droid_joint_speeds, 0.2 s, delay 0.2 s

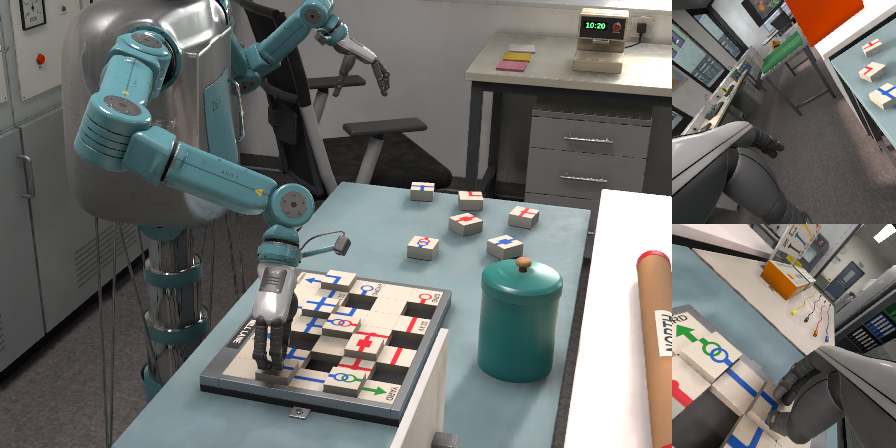R joints 71 84 -92 94 51 -81 121, 347 -619 54, 2 1 -100, -17 -99 -1, 15, tips 14 31 123, 21 59 124, 4 62 124. L joints -1 50 27 135 47 -101 31, 360 424 180, 0 0 -100, -97 -26 0, 96, tips 15 12 123, 21 -106 124, 4 -106 125. Torso joints 433. Base. Camera 579 -1830 789, -11 91 -39, 99 12 1

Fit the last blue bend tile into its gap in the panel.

[0.11, 0.08, 0.13, 0.23, 0.02, -0.25, -0.09, 0.22, 0.002, -0.096, -0.004, 0.000, 0.083, -0.002, 0.000, 0.095, -0.005, -0.05, -0.02, 0.06, -0.03, 0.01, 0.03, -0.06, 0.00, 0.000, 0.000, 0.000, 0.000, 0.000, 0.000, 0.000, 0.000, 0.000, 0.001, 0.000, -0.002, 0.00]
